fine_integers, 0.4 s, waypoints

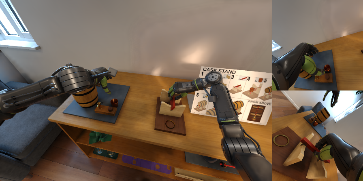R 561 -199 118, 20 23 -95, 7 97 24, 7, tips 16 35 125, 22 57 126, 4 57 126, -12 55 122, -27 54 109. L 506 153 255, 34 -18 -92, -93 -17 -31, 73, tips 15 -3 124, 21 -91 126, 4 -90 126, -13 -91 122, -27 -89 109. Base. Head 2 41. Camera 108 4 572, 75 3 -66, 4 -100 0
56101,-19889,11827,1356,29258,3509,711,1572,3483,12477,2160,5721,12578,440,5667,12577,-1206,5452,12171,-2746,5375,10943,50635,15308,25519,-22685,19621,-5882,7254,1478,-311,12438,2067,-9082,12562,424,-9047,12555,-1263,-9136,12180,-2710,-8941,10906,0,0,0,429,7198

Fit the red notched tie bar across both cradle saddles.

56063,-20151,10780,1226,29510,1903,0,1564,5254,11881,2057,4577,12158,440,5367,12377,-1163,5103,12033,-2739,5371,10944,50630,15315,25521,-22685,19620,-5888,7268,1485,-309,12438,2061,-9138,12586,380,-8985,12502,-1270,-9089,12177,-2801,-9280,10769,1,-2,-2,425,7199
